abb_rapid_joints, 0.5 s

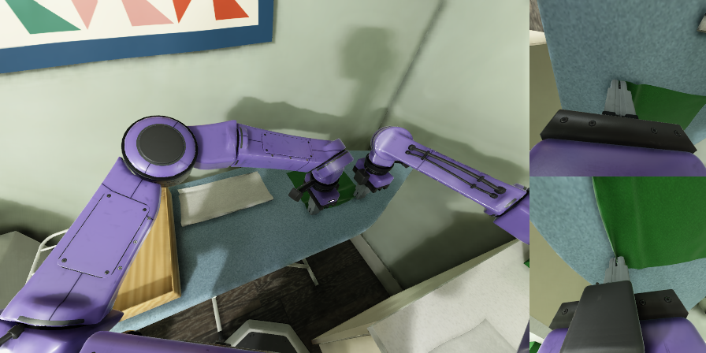R joints 93 52 85 94 -55 -106 -40, 540 -260 892, 0 0 -100, 90 43 0, 2. L joints 113 -7 62 75 100 82 162, 467 -107 892, 0 0 -100, 90 43 0, 2. Torso joints 689. Base. Camera 125 8 1404, 67 7 -74, 10 -99 0
T_ROB_R: MoveAbsJ [93.4,52.3,84.8,93.7,-54.8,-105.8,-40.4], vmax, fine, tool0;
T_ROB_R: g_MoveTo 1.9;
T_ROB_L: MoveAbsJ [113.5,-7.4,61.7,74.7,99.7,81.7,162.0], vmax, fine, tool0;
T_ROB_L: g_MoveTo 1.9;
Set_torso [689.0];
Set_base [0.0,0.0,0.0];

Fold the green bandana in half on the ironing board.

T_ROB_R: MoveAbsJ [95.8,51.5,84.7,92.8,-52.1,-108.1,-39.6], vmax, fine, tool0;
T_ROB_R: g_MoveTo 0.0;
T_ROB_L: MoveAbsJ [115.3,-6.7,62.5,74.6,100.2,83.7,160.4], vmax, fine, tool0;
T_ROB_L: g_MoveTo 0.0;
Set_base [0.1,0.0,0.0];
